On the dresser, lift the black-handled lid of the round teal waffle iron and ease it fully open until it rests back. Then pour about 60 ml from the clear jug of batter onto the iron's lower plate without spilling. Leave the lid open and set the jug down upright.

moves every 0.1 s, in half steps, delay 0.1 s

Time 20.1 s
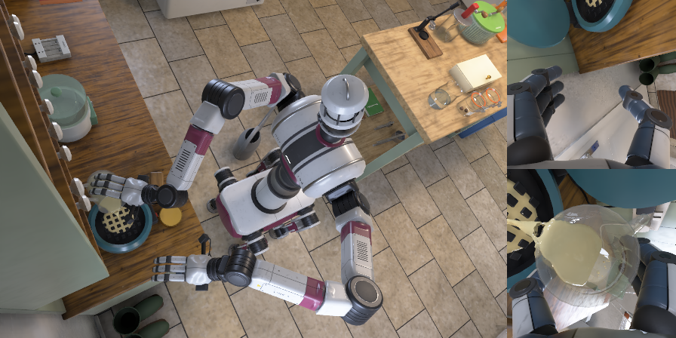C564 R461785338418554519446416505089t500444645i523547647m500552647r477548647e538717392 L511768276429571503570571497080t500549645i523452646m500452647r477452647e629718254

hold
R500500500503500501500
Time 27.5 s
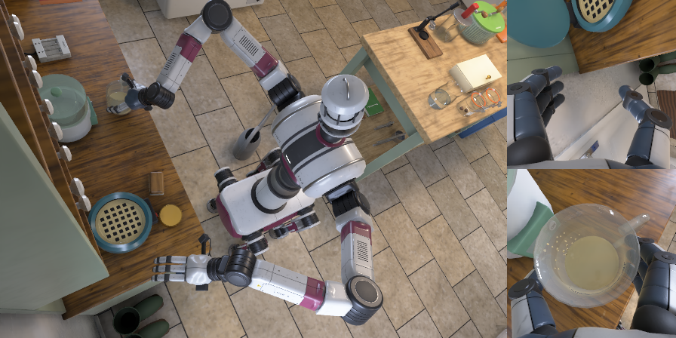C564 R459804435440573533549501587105t500437645i523557647m500560647r477558647e532723475 L511768276429571503570571497080t500549645i523452646m500452647r477452647e629717254

hold
Rt500501500
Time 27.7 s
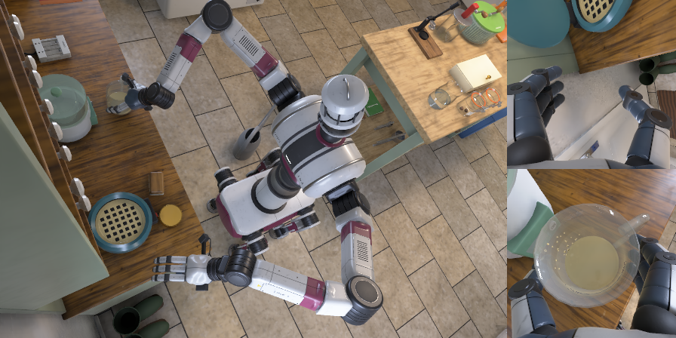C564 R459804435440573533549501587104t500438645i523560647m500560647r477559647e532723475 L511768276429571503570571497080t500549645i523452646m500452647r477452647e629717254

hold
R502496499t500497500i500504500m500503500r500504500
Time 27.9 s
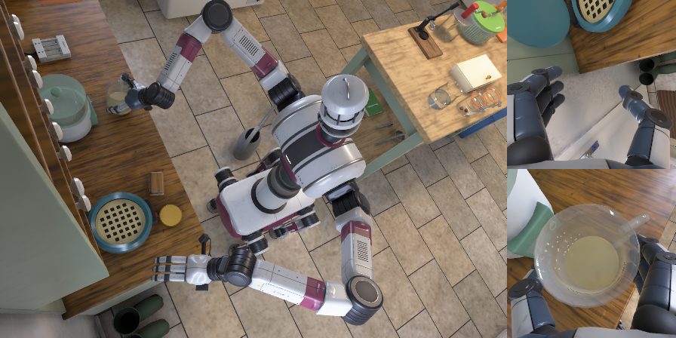C564 R459804435440573532549501587104t500438645i523560647m500560647r477560647e532723475 L511768276429571503570571497080t500549645i523452646m500452647r477452647e629717254

R512482493t500488500i500509500m500509500r500508501
R526466486t500489500i500509500r500508500
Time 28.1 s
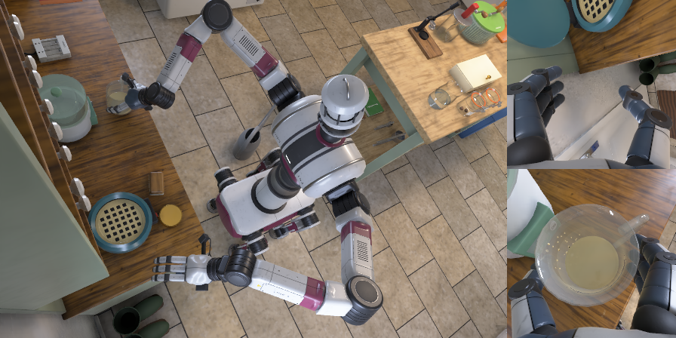C564 R460804435440573532549501587107t500437645i523562647m500562647r477562647e532723475 L511768276429571503570571497080t500549645i523452646m500452647r477452647e629717254

R539446479i500508500m500508500r500508500
R546430475
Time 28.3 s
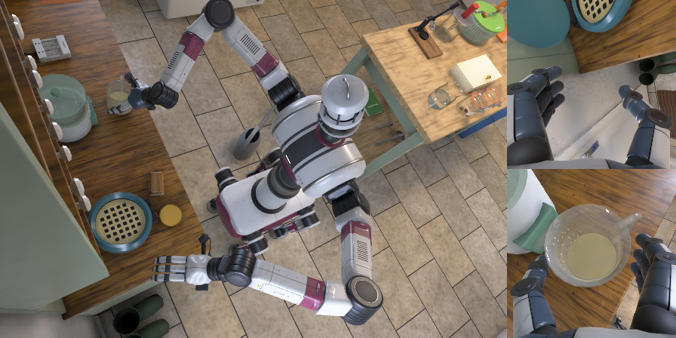C564 R464797433440573532549501587124t500428645i523570647m500570647r477569647e534720476 L511768276429571503570571497080t500549645i523452646m500452647r477452647e629717254

R547422474i500502500
R547418474502500499500m500501500r500501500
